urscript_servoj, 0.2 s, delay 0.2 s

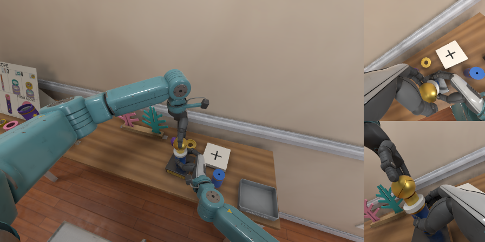R joints 26 7 -69 81 -47 -34 153, 457 132 866, 31 87 -37, 94 -34 0, 35, tips 17 23 124, 22 73 125, 5 73 125. L joints 70 29 -69 87 68 -97 66, 464 136 957, -59 -13 -80, -78 -18 60, 57, tips 15 -11 124, 21 -82 125, 4 -83 126. Torso joints 364. Base. Camera 126 25 1423, 67 22 -71, 31 -95 0
servoj([0.4528, 0.1187, -1.2054, 1.4130, -0.8186, -0.6001, 2.6684]) # right
rq_move(163) # right
set_thumb([0.017, 0.023, 0.124]) # right
set_index([0.022, 0.073, 0.125]) # right
set_middle([0.005, 0.073, 0.125]) # right
servoj([1.2133, 0.5069, -1.2003, 1.5225, 1.1790, -1.6891, 1.1480]) # left
rq_move(104) # left
set_thumb([0.015, -0.011, 0.124]) # left
set_index([0.021, -0.082, 0.125]) # left
set_middle([0.004, -0.083, 0.126]) # left
set_torso([0.364])
set_base([0.000, 0.000, 0.0000])

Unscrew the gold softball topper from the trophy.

servoj([0.4515, 0.1174, -1.2055, 1.4050, -0.8218, -0.5975, 2.6711]) # right
rq_move(202) # right
set_thumb([0.018, 0.058, 0.111]) # right
set_index([0.021, 0.047, 0.117]) # right
set_middle([0.005, 0.061, 0.121]) # right
servoj([1.2759, 0.4242, -1.2880, 1.4622, 1.2162, -1.6426, 0.2784]) # left
set_middle([0.004, -0.082, 0.126]) # left
